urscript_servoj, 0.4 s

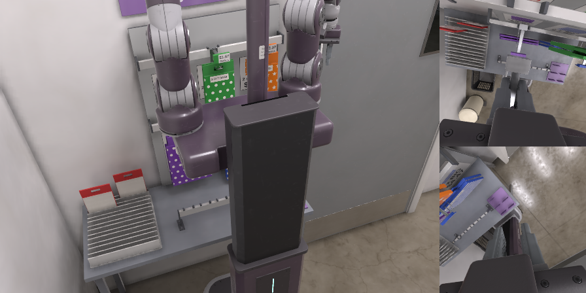R joints 45 -8 22 123 0 42 -15, 245 -375 616, 0 -1 -100, -50 -87 1, 26. L joints -8 -11 10 127 -2 47 9, 327 154 674, 12 0 -99, 0 -100 0, 12. Torso joints 988. Base. Camera -817 309 1184, 77 -20 -61, -30 -95 -6
servoj([0.7883, -0.1368, 0.3785, 2.1512, -0.0045, 0.7413, -0.2633]) # right
rq_move(186) # right
servoj([-0.1433, -0.1893, 0.1662, 2.2182, -0.0262, 0.8283, 0.1626]) # left
rq_move(224) # left
set_torso([0.988])
set_base([0.000, 0.000, 0.0000])

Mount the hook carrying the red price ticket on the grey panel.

servoj([0.7889, -0.1338, 0.3839, 2.1537, -0.0047, 0.7300, -0.2635]) # right
servoj([-0.1247, -0.1153, 0.1602, 2.1259, -0.0351, 0.7806, 0.1580]) # left
rq_move(235) # left
set_torso([0.991])
set_base([0.000, 0.000, 0.0001])
